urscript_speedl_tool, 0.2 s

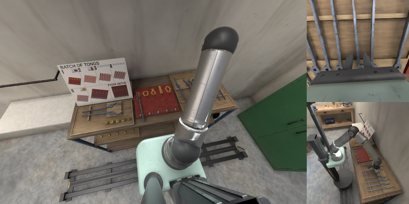R 355 652 548, 0 100 0, -97 0 -25, 28. Base. Camera 685, 0 85 53, 100 0 0

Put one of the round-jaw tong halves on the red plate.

speedl(in_tool([0.000, 0.000, 0.000, 0.00, 0.00, 0.00]), a=5)
rq_move(255)
set_base([0.000, 0.000, 0.00])
